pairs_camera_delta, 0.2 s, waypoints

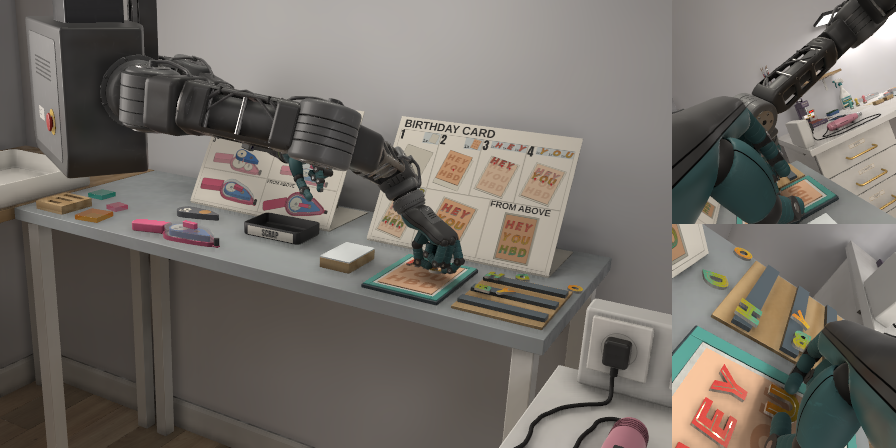R 197 98 1579, -3 95 30, 80 20 -57, 11, tips 17 28 107, 18 64 108, 6 45 63, -10 43 56. L -46 -71 1685, 23 90 -38, -60 44 67, 12, tips 15 -28 125, 15 -66 126, 6 -44 74, -10 -40 66. Base. Camera 1435, 3 -95 -30

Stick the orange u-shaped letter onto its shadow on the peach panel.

R: position x=+2 y=+3 z=+1 rotation rx=+0.0 ry=+2.8 rz=+0.9 grip=-11 thumb thumb_x=+0 thumb_y=+5 thumb_z=-2 index index_x=+1 index_y=-7 index_z=-3 middle middle_x=+0 middle_y=+0 middle_z=+0 ring ring_x=+0 ring_y=+0 ring_z=+0 | L: position x=+0 y=+0 z=+0 grip=-1 thumb thumb_x=+0 thumb_y=+0 thumb_z=+0 index index_x=+0 index_y=+0 index_z=+0 middle middle_x=+0 middle_y=+0 middle_z=+0 ring ring_x=+0 ring_y=+0 ring_z=+0
